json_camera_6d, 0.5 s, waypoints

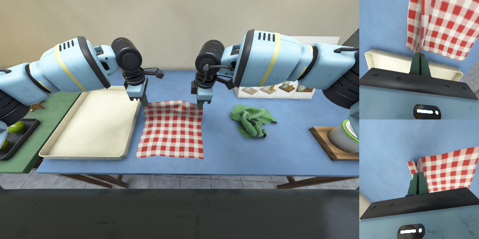R 87 -67 514, 1 50 87, -3 87 -50, 3. L -150 -73 519, 1 54 84, -2 84 -54, 3. Base. Head 0 54. Camera 493, 0 -59 -81
{"right": {"position": [0.087, -0.067, 0.514], "rotation": [0.999, 0.021, -0.025, -0.030, 0.867, -0.497], "gripper": 0.003}, "left": {"position": [-0.150, -0.073, 0.519], "rotation": [1.000, 0.011, -0.015, -0.017, 0.843, -0.538], "gripper": 0.003}, "base": [0.000, 0.000, 0.000], "head": [0.001, 0.942]}

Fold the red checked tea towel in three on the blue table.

{"right": {"position": [0.081, 0.019, 0.456], "rotation": [0.999, 0.019, -0.029, -0.028, 0.930, -0.366], "gripper": 0.005}, "left": {"position": [-0.156, 0.011, 0.462], "rotation": [1.000, 0.013, -0.012, -0.017, 0.883, -0.469], "gripper": 0.004}, "base": [0.000, 0.000, 0.000], "head": [-0.001, 0.941]}
